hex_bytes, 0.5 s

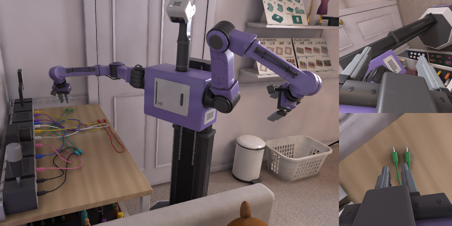R -614 597 1685, -1 91 41, 100 0 2, 25. L 439 371 1092, -18 67 72, -21 69 -70, 94. Base. Camera 675, 2 36 93, 100 -5 0

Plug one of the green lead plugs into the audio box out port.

7FB7F6AA2800800800BCB800800800800800800000800800800
